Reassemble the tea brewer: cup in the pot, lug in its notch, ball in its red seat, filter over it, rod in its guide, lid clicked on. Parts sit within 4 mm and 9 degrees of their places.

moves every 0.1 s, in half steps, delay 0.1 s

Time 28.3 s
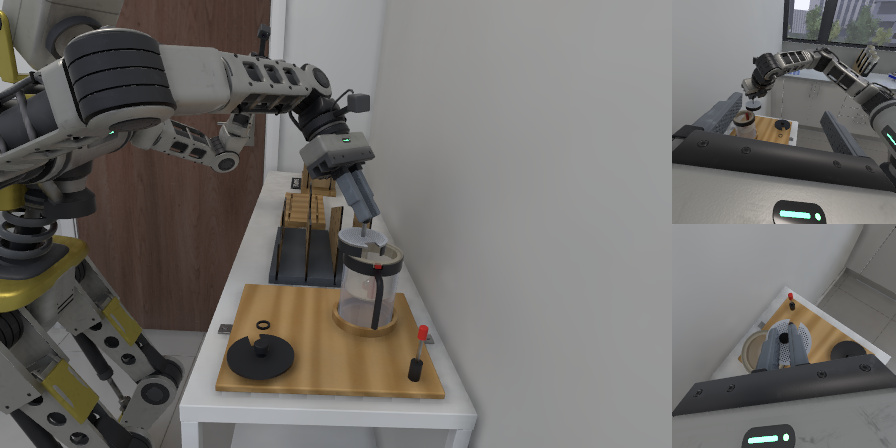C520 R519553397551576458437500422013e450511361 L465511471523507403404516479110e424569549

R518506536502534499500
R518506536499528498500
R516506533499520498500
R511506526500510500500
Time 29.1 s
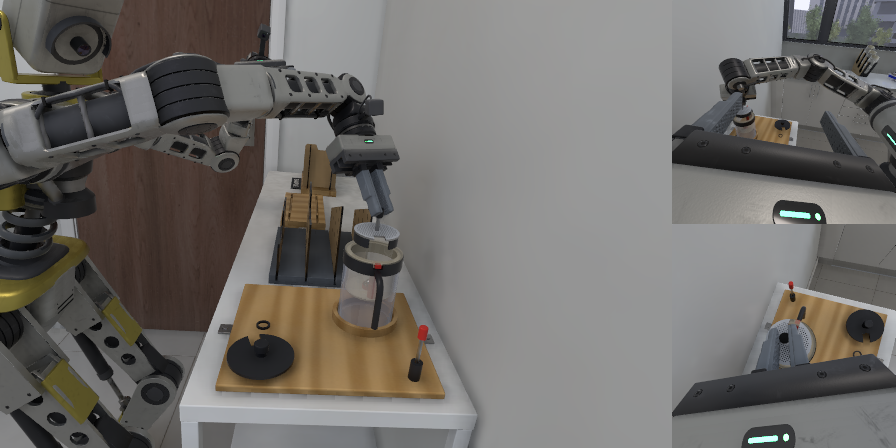C520 R525556408536575445417500445013e456516386 L465511471523507403404516479110e424569549

R499504498
hold
hold
R500500500500502500500
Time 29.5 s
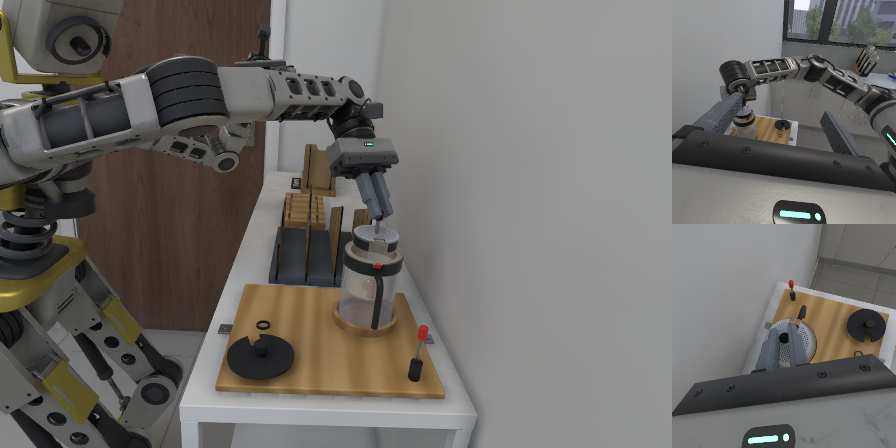C520 R525557408536575445417500445013e456516385 L465511471523507403404516479110e424569549

hold
hold
R500508500
R500518500502500499500
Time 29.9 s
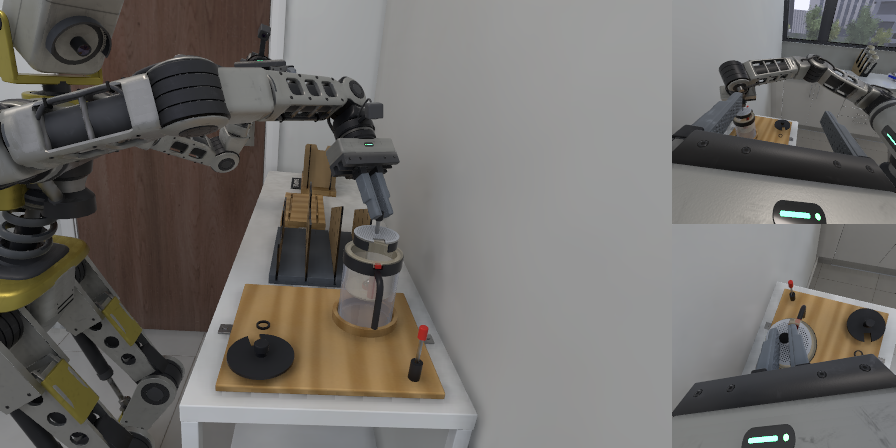C520 R525557408536575445416500445013e456516386 L465511471522507403404516479110e424569549

R500528500
R500536500
R500544500
R500548500
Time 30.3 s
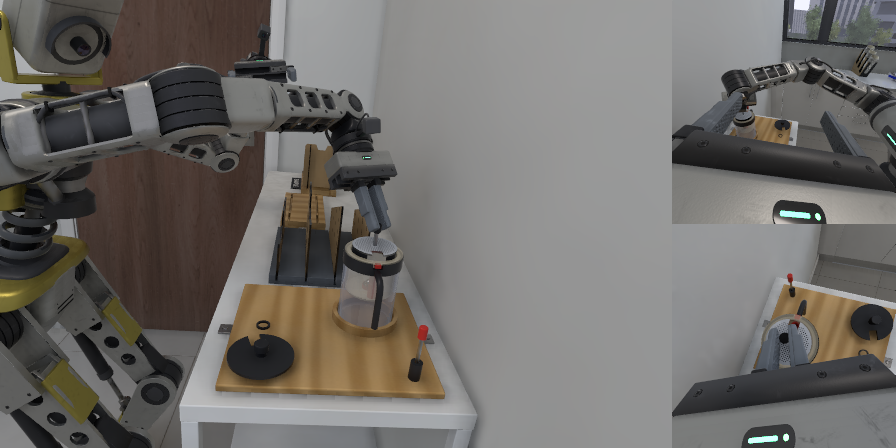C520 R525564408536576445416501445013e457519384 L465511471522507403404516479110e424569549

R499550498
R500548500
R500540500
R500528500
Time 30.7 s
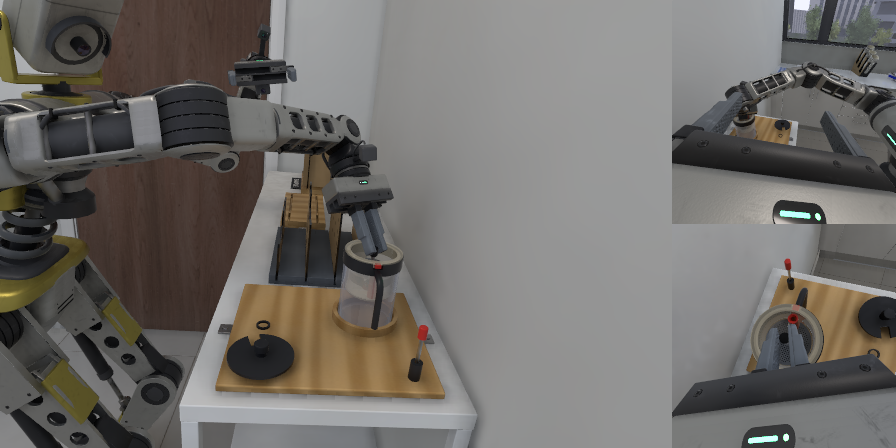C520 R525574408536576445416501445013e458523384 L465511471522507403404516479110e424569549

R500518500
R500510500
R500504500
hold
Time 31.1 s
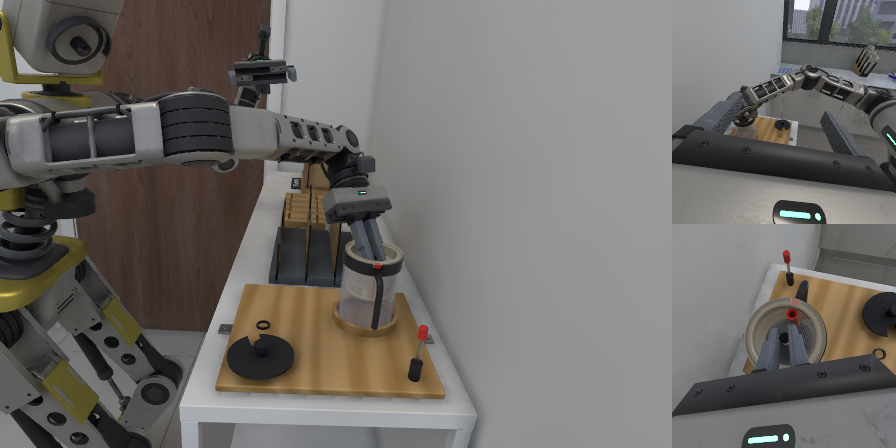C520 R525577408536576445416501445013e459526384 L465511471523507403404516479110e424569549

hold
R500500500501500502510
R500500500501500502507
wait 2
R498494501
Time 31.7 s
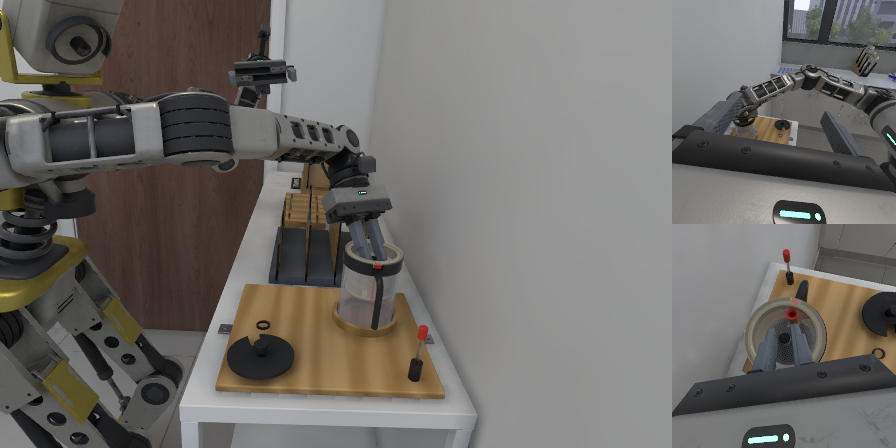C520 R525577408536576446416500445020e459526384 L465511471523507403404516479110e424569549

R496482505
R495466506499498498500
R493456505499496498500
R495458493499490498535
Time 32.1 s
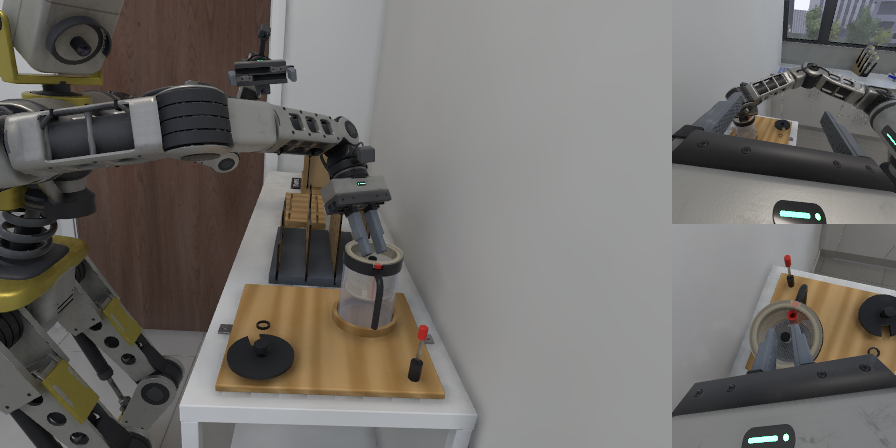C520 R524572409537576446417501445020e459524384 L465511471522507403404516479110e424569549

R502470479497480500500
R506482464496472498500
R509490454495466496500
R511494453495462493500e479482422
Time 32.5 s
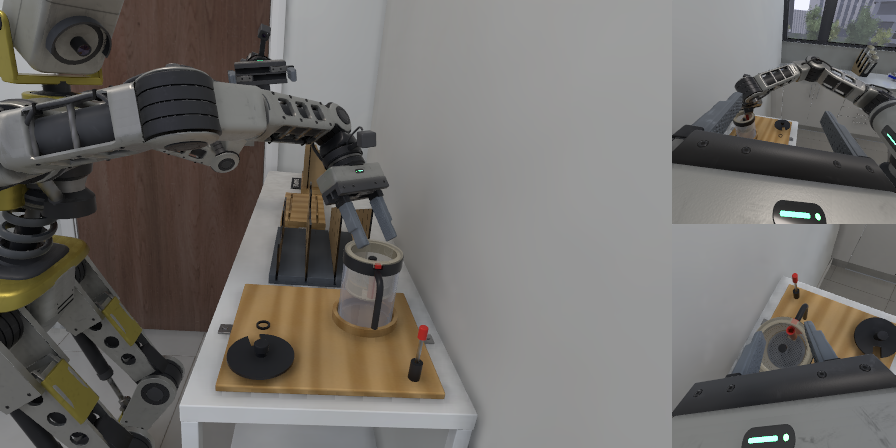C520 R525567404546574451427500432055e457519375 L465511471522507403404516479110e424569549

R512498452495462493500
R512500452497462495500
R512504452497462495500
R513504454495462493500
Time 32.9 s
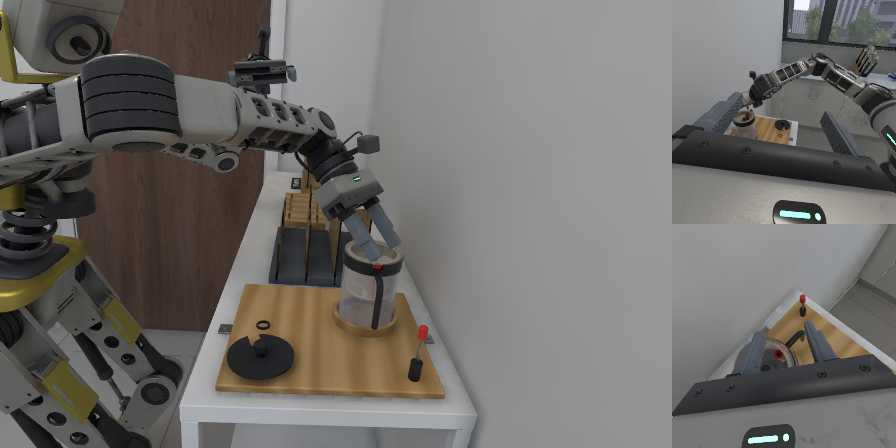C520 R527566393562570464449501414055e451517358 L465511471522507403404516479110e424569549

R513506454495462493500
R515510455498462494500
R515512455500462493500
R516516457498462494500
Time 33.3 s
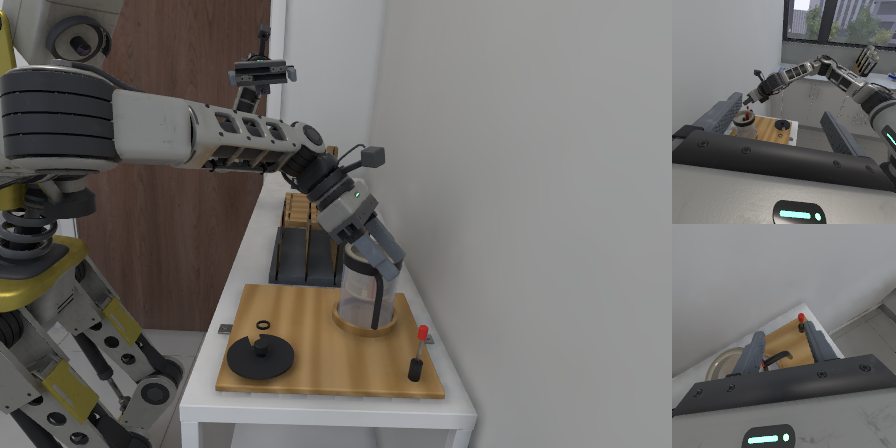C520 R530568384573566482476500403055e443520342 L465511471522507403404516479110e424569549

R517518458498462494500
R518518463501468494500
R516522471501476494500
R513520481499484496500
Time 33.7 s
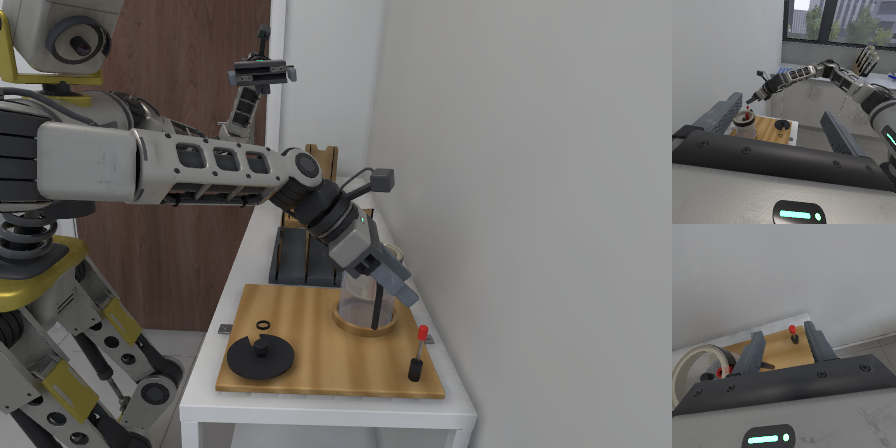C520 R533572375578563501501500400055e435526331 L465511471522507403404516479110e424569549

R510514490499492498500e499502498
R508508497e502496503
R503504500
hold
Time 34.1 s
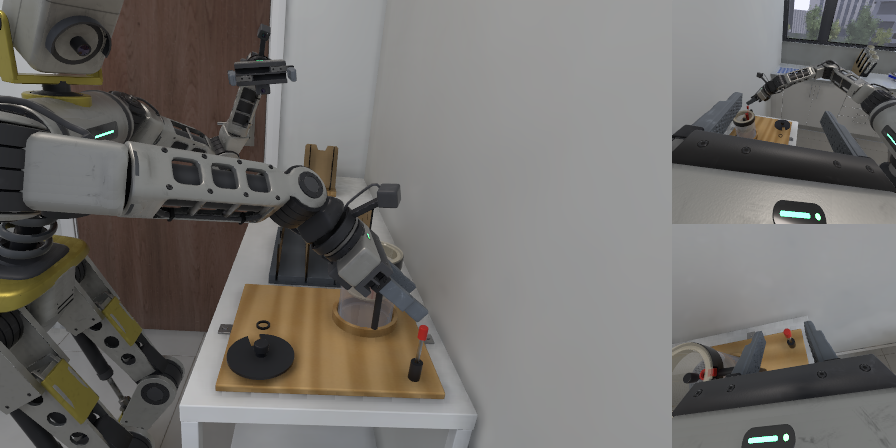C520 R536574373579562505506500400055e434527330 L465511471523507403404516479110e424569549

hold
hold
R506508501
R510518500500500500477
R517530503
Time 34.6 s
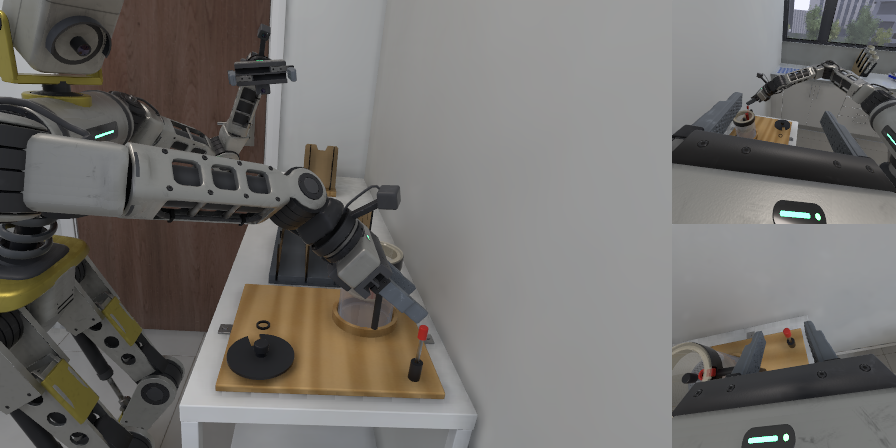C520 R536575373579562505506500400055e434528330 L465511471523507403404516479110e424569549

R521538502
R521538502
R517532500
R513520501
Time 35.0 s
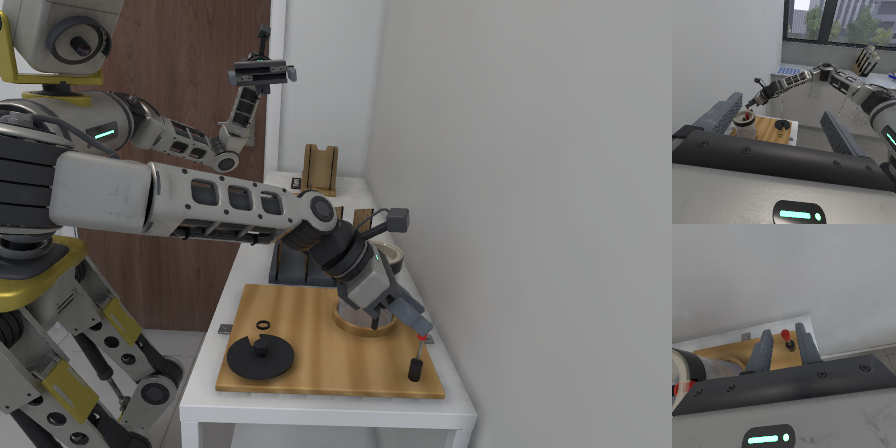C520 R540583373579562505506500400032e438531333 L465511471523507403404516479110e424569549

R507512500
hold
hold
R500500500500498500474
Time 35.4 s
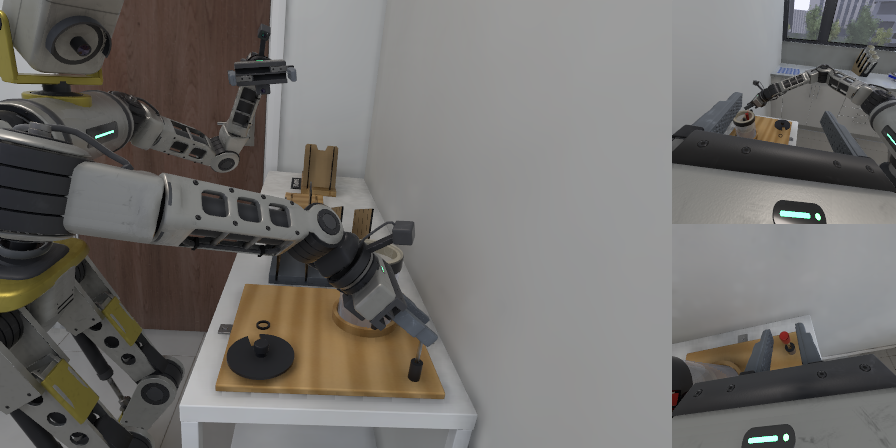C520 R542586373579562505506500400032e439532334 L465511471523507403404516479110e424569549

hold
R500500500
hold
hold
hold
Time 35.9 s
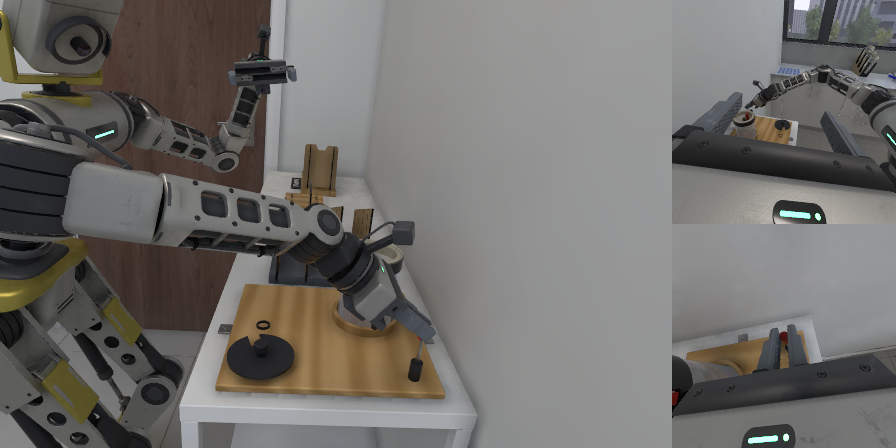C520 R542586373579562505507500400011e439532334 L465511471523507403404516479110e424569549

R500488500
R500472500
R500454500e496474501
R498442501500502500500
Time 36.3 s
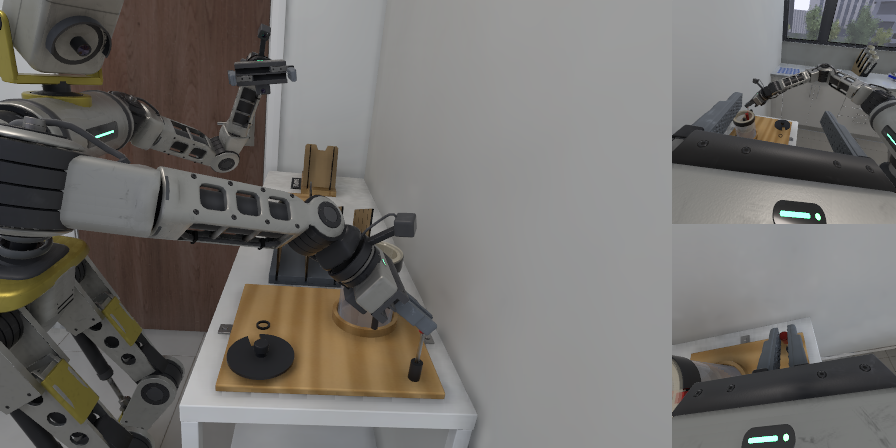C520 R542582373579562505507500400011e439531334 L465511471522507403404516479110e424569549

R494440512500506500500
R486442522500514500500
R481438536500524500500
R475432547500532500500e520458538
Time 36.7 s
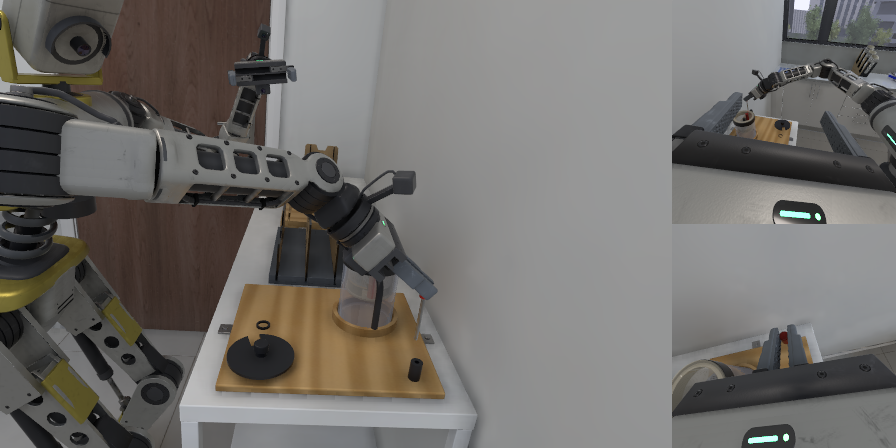C520 R540569377579562500500500400011e438525334 L465511471522507403404516479110e424569549

R471428555500536500500e524448551
R466430559500538500500e525446563
R464438563500538500500
R464446563500536500500
